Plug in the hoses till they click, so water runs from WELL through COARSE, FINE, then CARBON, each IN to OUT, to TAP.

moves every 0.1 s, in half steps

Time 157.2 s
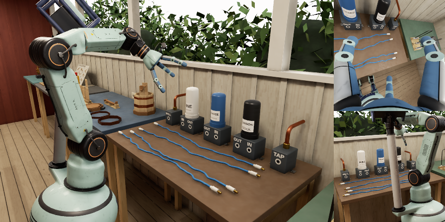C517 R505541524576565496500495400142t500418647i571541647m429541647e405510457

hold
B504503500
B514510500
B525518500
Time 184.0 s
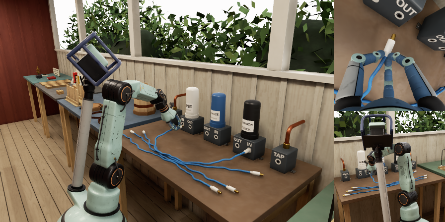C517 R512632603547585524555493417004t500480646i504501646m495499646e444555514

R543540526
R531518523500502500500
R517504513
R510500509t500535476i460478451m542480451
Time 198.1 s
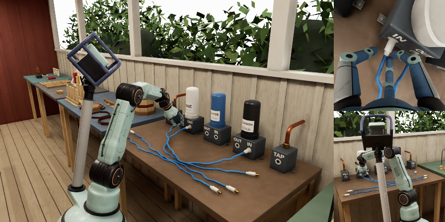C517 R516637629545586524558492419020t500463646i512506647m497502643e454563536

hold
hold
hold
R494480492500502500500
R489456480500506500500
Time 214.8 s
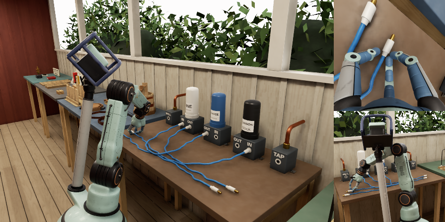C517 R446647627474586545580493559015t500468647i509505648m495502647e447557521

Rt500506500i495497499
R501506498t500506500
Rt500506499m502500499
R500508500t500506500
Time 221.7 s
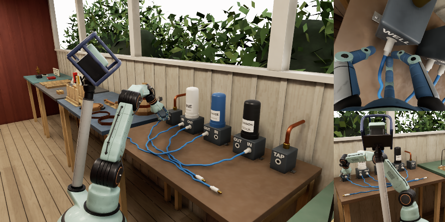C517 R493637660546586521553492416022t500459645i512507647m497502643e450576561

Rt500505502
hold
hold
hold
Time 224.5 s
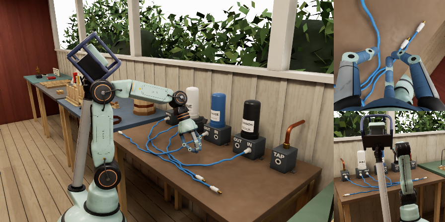C517 R529626514530589466434493425019t500464647i512507647m497501643e429553511

R534524387498526499500
R529524406498522499500
R524524428498518499500
R519522445498514499500
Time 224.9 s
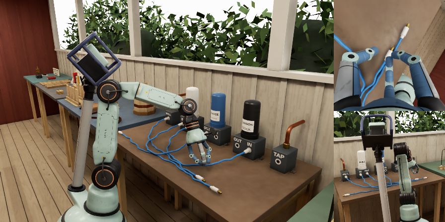C517 R536632492523589461422493438019t500464647i512507647m497501643e436554516

R511514468
R503504488
hold
hold
B499500500
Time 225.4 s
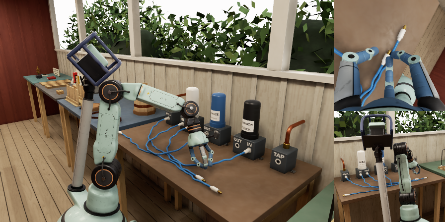C517 R537633489522589460421493440019t500464647i512507647m497501643e439554516

B495505500
B487513500
B481518500
B481518500
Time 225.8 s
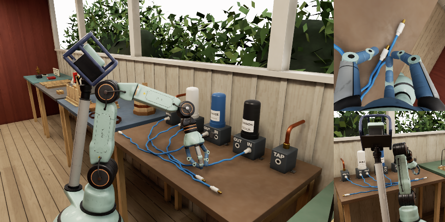C517 R530633490522589460421493440019t500464647i512507647m497501643e432554517

B488512500
R504502499500502500500
hold
hold
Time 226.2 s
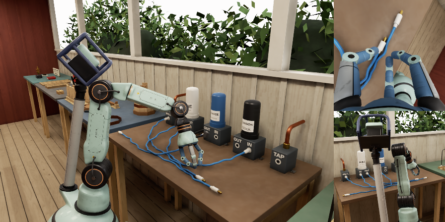C517 R526633491522589460420493440019t500464647i512507647m497501643e428554518

hold
hold
hold
R501508502507502506500
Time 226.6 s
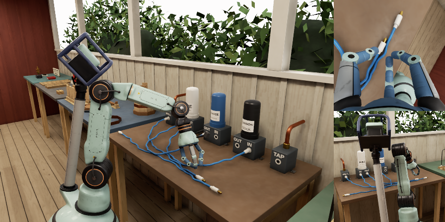C517 R526633491522589460420493440019t500464647i512507647m497501643e428554518

R503518505515504512500
R507530506524504517500
R508536508530504520500
R508536508521504514500
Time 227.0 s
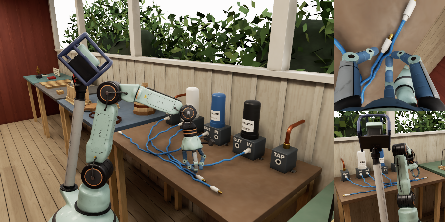C517 R527640493509597476419493442019t500464647i512507647m497501643e437556517

R509536506511502507500
R510528509498500499500
R513520512489498493500
R513512514483492485500
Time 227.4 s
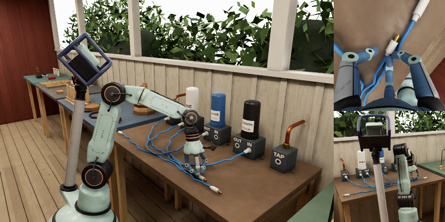C517 R529645495511596473419493441018t500464647i512508647m500500641e441557517

R510508511478486482500
R506506508477486484500i499498499m495502503
R505504505483488487500i499496499m492504505
R503504503492492492500i499495499m489506507
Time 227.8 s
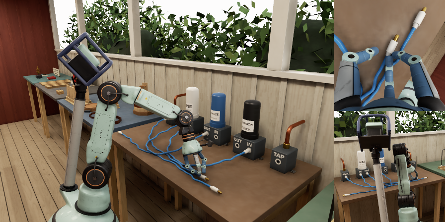C517 R531646496524590462424493435018t500464647i512508647m500500641e436556518

R502504501497496495500i499493499m487507508
Ri498493499m484509509
R502504501
hold
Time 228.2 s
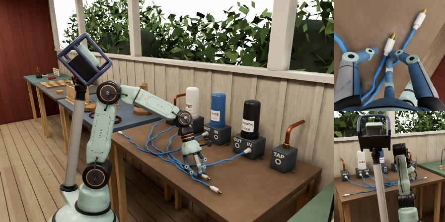C517 R531646496525589462425493435024t500464647i511502646m489506648e435556518

Ri501506500m508496495
Rm515491490
Ri501505501m515491490
hold
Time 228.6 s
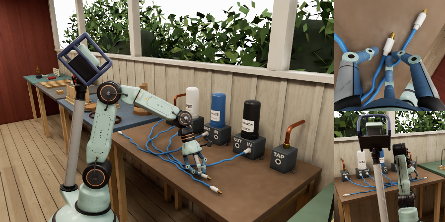C517 R531646496525589462425493435020t500464647i512508647m502498639e436556518

Ri500499500m504498497
hold
hold
hold
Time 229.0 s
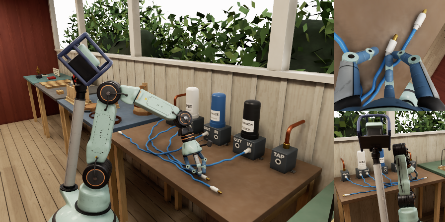C517 R531646496525589462425493435021t500464647i512507647m504497637e436556518

R501500498498496499500t500502500i498498500m492505507
R499500498498494499500t500505500i495497500m491505509
R499500498500494500500t500505500
R499504496499494502500t500505500i500499499m495504506
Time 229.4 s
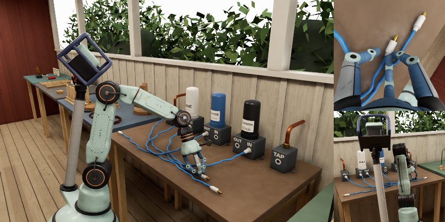C517 R531646496527589463427493432015t500469647i510507648m502498641e434555518

R499506496499494502500t500505500
R499506496499494502500t500505500
R500504494500494500500t500505500
R502506494500496500500t500505500
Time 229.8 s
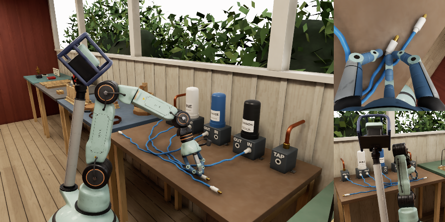C517 R531646495528589463430493429013t500474647i512507647m503498642e433555518

Rt500505500
R501506498499498502500t500505500
Rt500505500
Rt500505500
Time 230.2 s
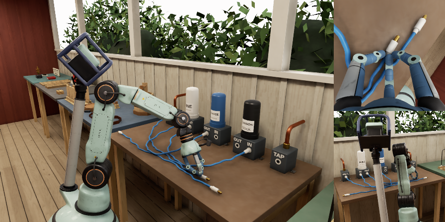C517 R531646495529589464431493428009t500482647i512507647m503498642e433555517

Rt500505500
Rt500505500
Rt500505500
Rt500506497i491494495m500500501
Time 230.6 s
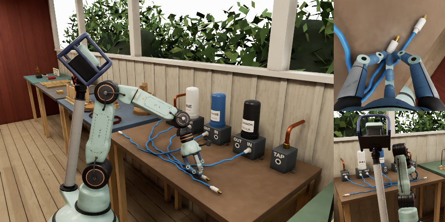C517 R531646495529589464431493428006t500485647i512508647m503499642e433555517

Rt500490500i499498499m496502504
Rt500483498i499497499m493504506
Rt500481498i501495499m489507508
Rt500482500i500497499m485510510
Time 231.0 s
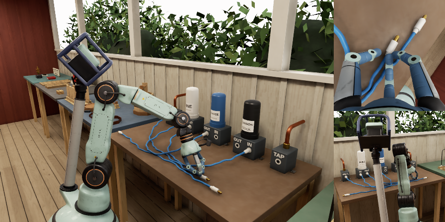C517 R531646495529589464431493428017t500471645i512508647m504497642e433555517

Rt500491501i500498499m481513511
Rt500497501i499497499m477516511
Ri499498499m478516510
Ri499499500
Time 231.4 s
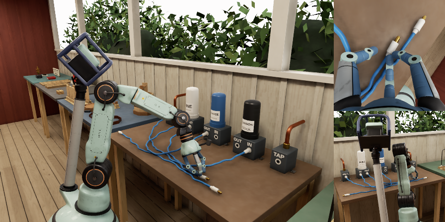C517 R531645495529588464431493428020t500462646i513508647m501501644e433555517

Ri498498499m478515509
Ri497496499m478513509
Ri497494498m479511509
Ri497493498m484506508
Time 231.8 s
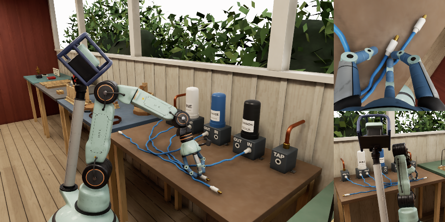C517 R531646495529589464431493428026t500462646i511505646m489509650e433555518

Rm502496500
Ri500501500m510490495
Ri502506501
hold
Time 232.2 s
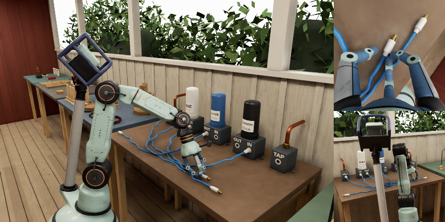C517 R531646495528589464431492428020t500462646i511506646m497500646e434555518

Rt500501500i501503501m503497498
hold
R500498500i500499500
R495488495500504500500
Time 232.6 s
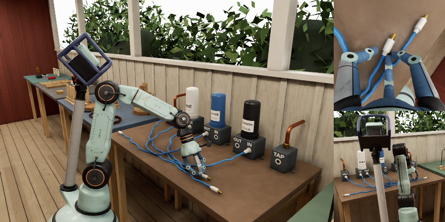C517 R531646495528589464431492428019t500463646i512507647m499498645e434555518

R492482492502508501500
R496486493t500501500
hold
R500500500
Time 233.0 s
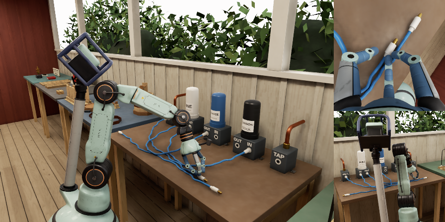C517 R530644493527589464429493430019t500464646i512507647m499498645e433555518

hold
Rm498502498
Rm499503498
hold
hold
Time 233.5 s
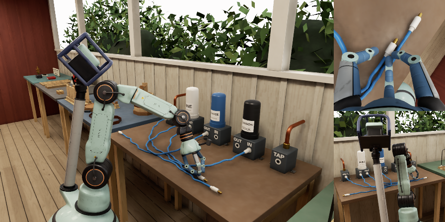C517 R530644493527589463429493430019t500464646i512507647m498501643e432555518

hold
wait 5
R493504496500504500500
R489510493502508501500
R498510499502506501500
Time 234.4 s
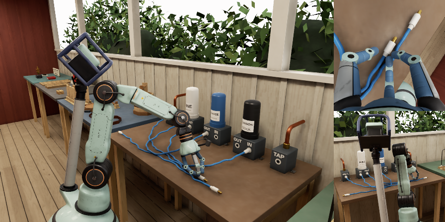C517 R529645493526589463427493432019t500464646i512507647m498501643e432555518

R510510509
R517506515
R517504513m500500499
R512502509
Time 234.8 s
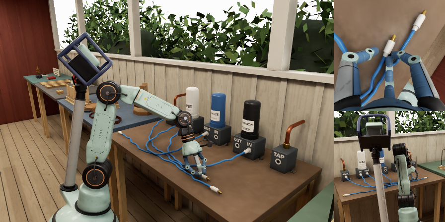C517 R532646495525590463426493433019t500464646i512507647m498501643e436556518

R507500506m500500499
R503500503
hold
hold
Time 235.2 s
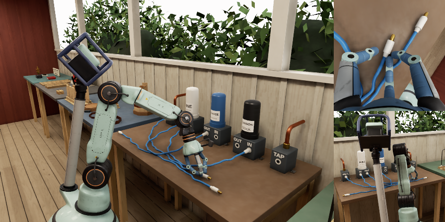C517 R533646496525590463426493433019t500464646i512507647m498501642e437556518

R500502500500498500500t500504500i496497500m497502504
R499504498500496500500
R499504498500496500500t500504501i495497500m498501504
R498502499500496500500t500504500i495497499m502499501
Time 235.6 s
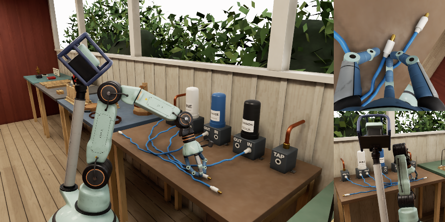C517 R532647496526589464428493431017t500468647i509505647m494503646e436556518

R498504499499496502500t500505500i494497499m504498500
R497506497499496502500t500506500m505497500
R497508497499496502500t500505500i498500499m502500499
R497508497499496502500t500505500
